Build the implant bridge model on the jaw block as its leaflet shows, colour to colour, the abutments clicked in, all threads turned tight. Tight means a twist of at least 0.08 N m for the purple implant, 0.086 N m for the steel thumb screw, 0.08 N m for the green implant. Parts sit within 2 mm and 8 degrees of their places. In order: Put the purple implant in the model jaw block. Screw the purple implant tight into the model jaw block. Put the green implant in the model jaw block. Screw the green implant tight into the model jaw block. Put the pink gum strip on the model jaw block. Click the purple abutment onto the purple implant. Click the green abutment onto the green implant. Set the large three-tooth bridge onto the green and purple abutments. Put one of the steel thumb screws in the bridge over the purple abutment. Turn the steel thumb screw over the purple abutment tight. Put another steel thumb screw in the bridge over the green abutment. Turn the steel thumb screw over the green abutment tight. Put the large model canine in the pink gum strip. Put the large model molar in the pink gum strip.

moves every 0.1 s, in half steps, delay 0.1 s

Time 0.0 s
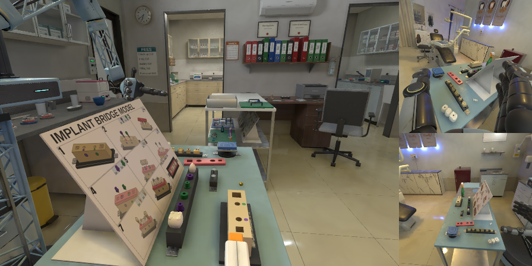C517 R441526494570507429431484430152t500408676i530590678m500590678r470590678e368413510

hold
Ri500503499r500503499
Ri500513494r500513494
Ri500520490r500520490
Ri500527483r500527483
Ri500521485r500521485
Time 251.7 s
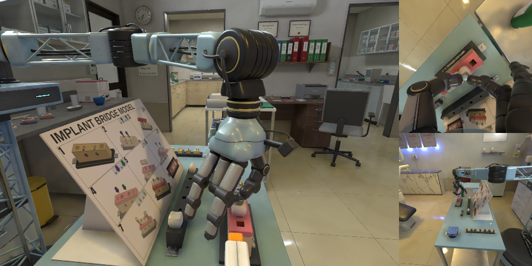C517 R520565345501600500417500444008t500482657i530602672m500513659r470603672e445484433

R498504501500576500500e500504503
R498504501500576500500
R498504501500576500500e501508502
R500504503500576500500
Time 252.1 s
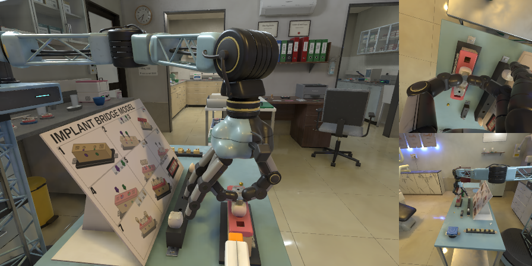C517 R520565346500600500400500498008t500482657i530602672m500513659r470603672e445485433

R500504503502570499500e500506503
R498504501502542499500
R498504501501514502500
hold
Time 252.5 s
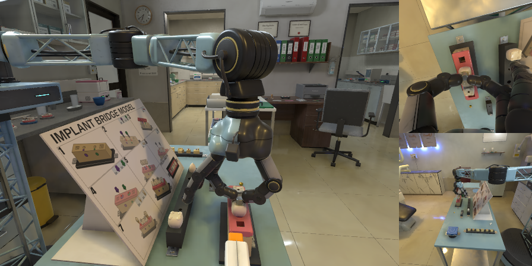C517 R520565346501600500408501538008t500482657i530602672m500513659r470603672e445486434

hold
R500500500500500500500
hold
hold
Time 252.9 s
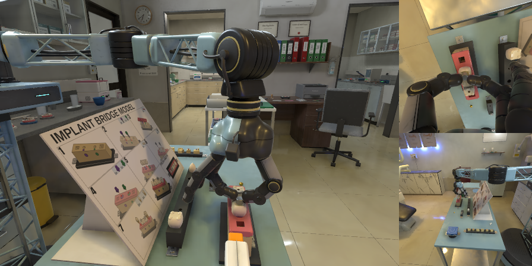C517 R520565346500600500408500539008t500482657i530602672m500513660r470603672e445486433

hold
R498502501500496500500m500497499
R498504501500494500500t500501500m500499500
R498504501500492500500t500499500m500501500
R498504501500490500500
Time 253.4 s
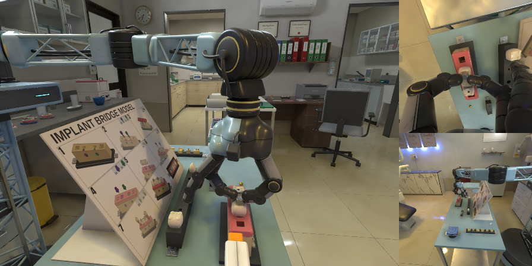C517 R520565346500600500407500537008t500482658i530602672m500513659r470603672e445485433

R500504500500484500500t500499500m500502500
R500502500500472500500t500498500m500502500
R499502498500452500500t500497500m500503500e500502500
R499500498500434500500t500496500m500503500
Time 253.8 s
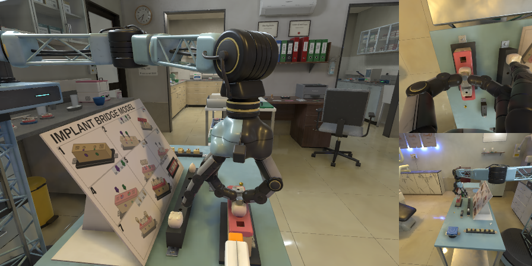C517 R520566346500600500403500524011t500481657i530602672m500514659r470603672e445485433

R499500498500426500500t500496500e502504499
R502498499500426500500t500498500i500503498m500502500r500503499
R502500499498426501500t500501500i500512493m500502500r500512493
R500500500500426500500i500515491r500514491e498496501
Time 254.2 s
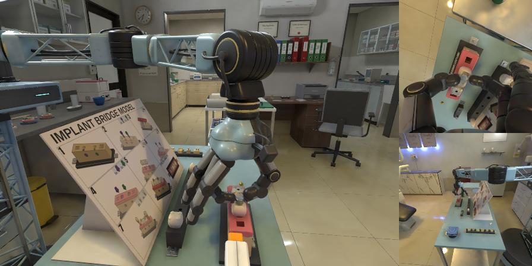C517 R520566346500600500404500472017t500477657i530603672m500517660r470604672e445485433

R500500500500426500500t500501501i500514490r500514490
R502498499500426500500t500501501i500510492r500510492
R502496499500426500500i500505496r500507494
R499500498500426500500
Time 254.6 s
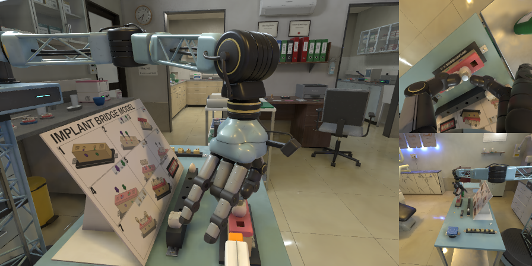C517 R520566345500600500433500425018t500478658i530618663m500519660r470620661e445484433

R500500500500424500500i500504496e500514503
R501500502500424500500r500501499
R501502502500426500500e500504500
R500500500500426500500
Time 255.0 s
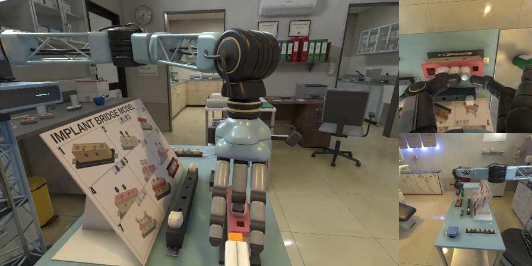C517 R521566345500600500484500401017t500479658i530624658m500519660r470624657e445484432

R500500500500426500500e500502500
R501498502500426500500
R501500502500426500500e498496501
R500498500500426500500
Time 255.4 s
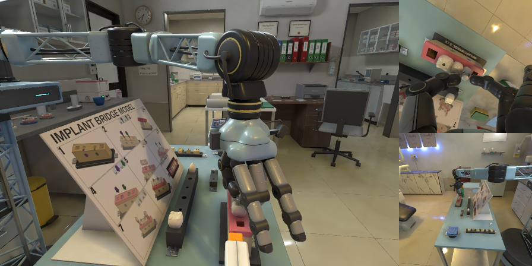C517 R521566346500600500539500408017t500479658i530624657m500519660r470624657e445483432

R500498500500426500500e500502500
R500498500500426500500
R500502500498426501500
R500500500500426500500e498496501
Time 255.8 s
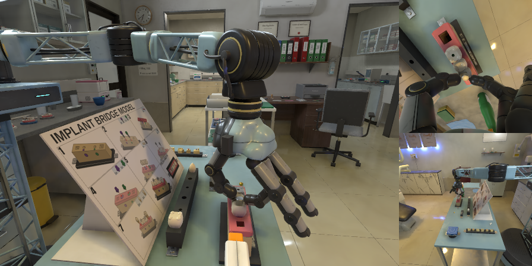C517 R521566346500600500586500449017t500479658i530625657m500519660r470624657e445482432

R498500501500424500500
R500500503500424500500e498496504
R501500502500426500500
R500500500498426501500e500498500
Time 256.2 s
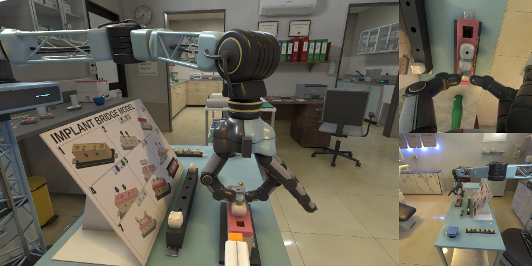C517 R521566346500600500600500504017t500479658i530625657m500519660r470624657e445481432

R500500500500426500500
R498500501500426500500e498498504
R497498500500426500500
R498500501500430500500e498498504
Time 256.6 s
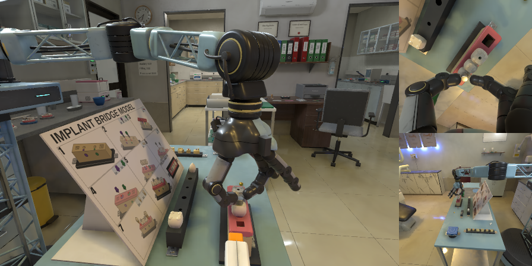C517 R521566346500600500586500551017t500479658i530625657m500519660r470624657e445480432

R500498500500458500500
R500500500500486500500
hold
hold
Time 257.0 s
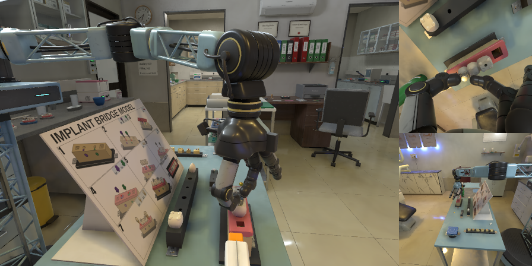C517 R521566346500600500565499576017t500479658i530625657m500519660r470624657e445480432

R500500500500502500500t500502500m500499501
R500500500500506500500t500505500m500496501
R499500498500514500500m500495500
R499498498500524500500t500499500m500495500
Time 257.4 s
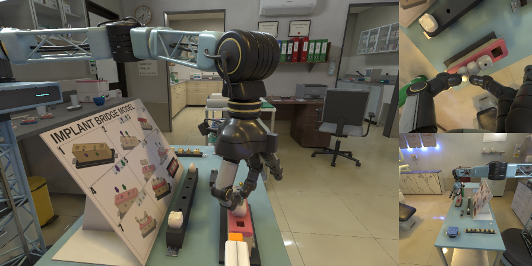C517 R521566346500600500567500574013t500481658i530625657m500517660r470624657e445480432

R500500500500544500500t500498500m500495500e502506499
R500500500500564500500t500501499i500499501m500498499r500499501
R500502500500574500500t500503498i500494505m500497497r500494505e500508503
R500500497500576500500i500493506r500493506
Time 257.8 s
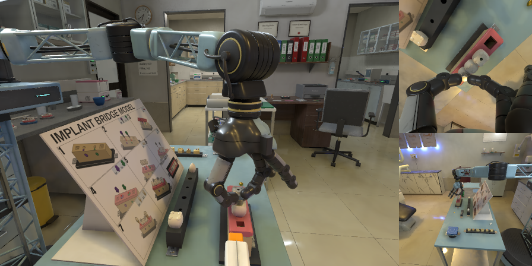C517 R521566346500600500590500544010t500481658i530624657m500514660r470624658e445480432

R500502497500576500500t500503499i500492506m500496498r500492506e500510500
R500502497500576500500i500492506r500492506
R499502498500576500500i500492506r500492506e500504500
R499502498502576499500i500492505r500492505e500504500
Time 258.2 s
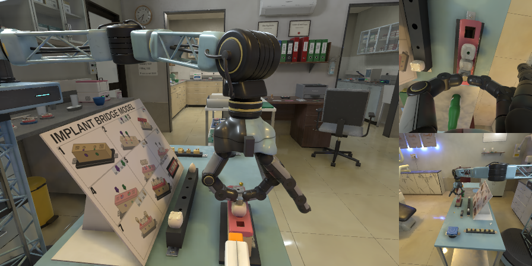C517 R521566346500600500599500488008t500482657i530614665m500514659r470614665e445482432

R499502498502576499500i500492505r500492505
R497502497500574500500i500493504r500493504e502510499
R497504497500574500500
R497504500500576500500e500506503
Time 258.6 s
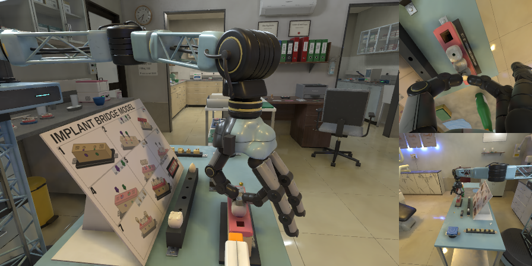C517 R521566345500600500577500437008t500482657i530605671m500514659r470605671e445483432

R497504500500576500500
R497504500500576500500e500506503
R497504500502576499500
R497504500502576499500e498506504
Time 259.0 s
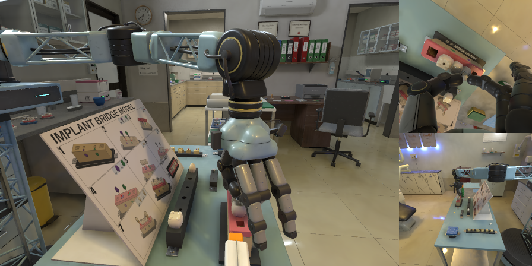C517 R521566345500600500530500405008t500483657i530604672m500514659r470604672e445483432

R497504500500576500500
R497504500500574500500
R497504500502574499500e500508503
R496504501500576500500
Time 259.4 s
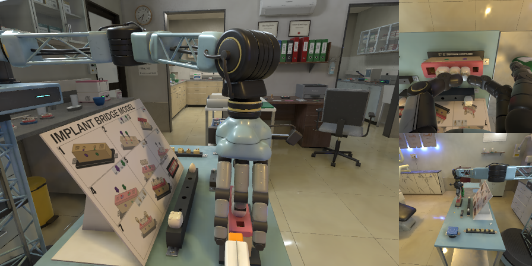C517 R521566345500600500474500403008t500482657i530604672m500513659r470604672e445483432

R497504503500576500500e500508506
R498504501500576500500
R498504501500576500500e500504503
R500504500500576500500
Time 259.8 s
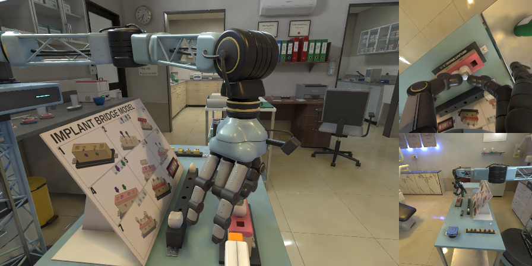C517 R520566346500600500426500433008t500482657i530604672m500513659r470604672e445485433

R500504500502576499500e500504500
R500504500502576499500
R500504500500576500500e500510503
R500504500500576500500
